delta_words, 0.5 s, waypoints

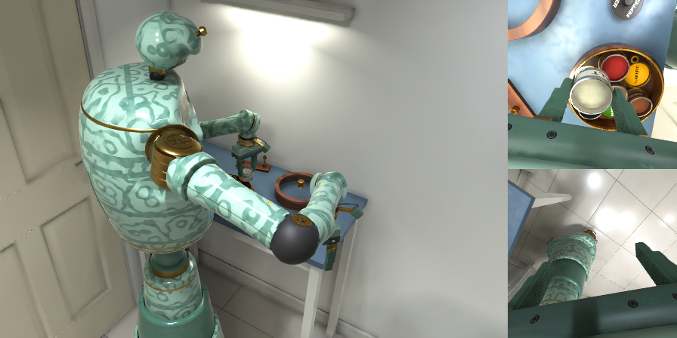R 198 827 857, 0 100 0, 28 0 -96, 110. L -3 920 1377, 0 100 0, -77 1 -63, 52. Base. Camera 1051, 1 55 83, 100 -3 0

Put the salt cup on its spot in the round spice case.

R right 0 L left 3 down 3 away 8 ccw 21 close 10 B500500500
